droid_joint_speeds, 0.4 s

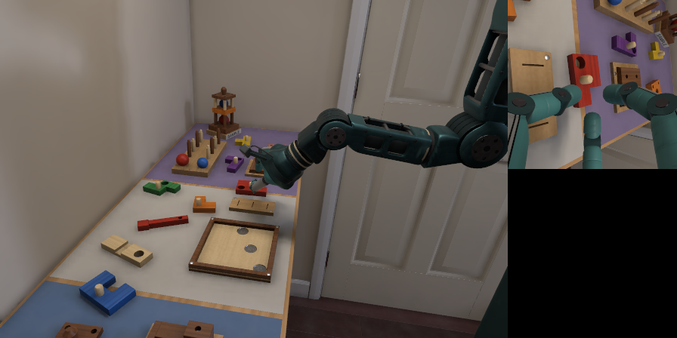R joints -53 -4 103 -5 -55 104, 410 264 77, 79 -8 -61, 22 -89 40, 26, tips 0 -21 152, 18 11 152, -18 10 152. Torso joints 811. Base. Camera -198 695 477, 74 -49 -45, -54 -84 4

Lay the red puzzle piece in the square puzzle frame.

[0.26, 0.14, -0.30, 0.22, 0.16, -0.31, 0.83, 0.000, 0.000, 0.000, 0.000, 0.000, 0.000, 0.000, 0.000, 0.000, 0.000, 0.000, 0.000, 0.000]
